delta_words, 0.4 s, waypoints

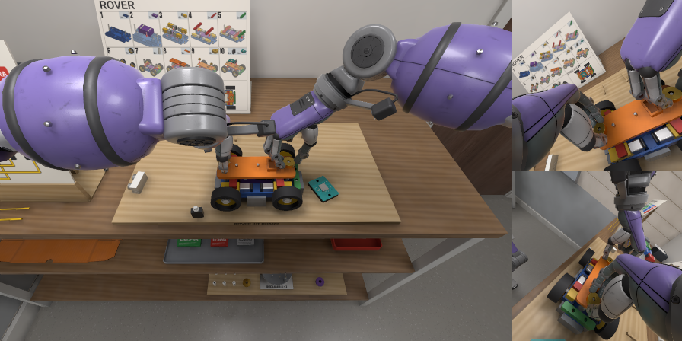R 66 350 322, 1 100 0, -100 1 -10, 18, tips 15 28 124, 24 61 126, 6 61 125, -10 40 65. L -65 351 322, 0 100 0, 13 0 -99, 18, tips 16 -27 125, 23 -61 125, 7 -61 125, -10 -40 65. Base. Head 0 50. Camera 1253, 0 77 64, 100 0 0

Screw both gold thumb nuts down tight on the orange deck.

R up 1 near 1 cw 42 close 15t502514497i498491497m499492497r500500496 L up 1 near 1 cw 42 close 16t500489497i499505498m499506497r500500496 B501500500 E500500
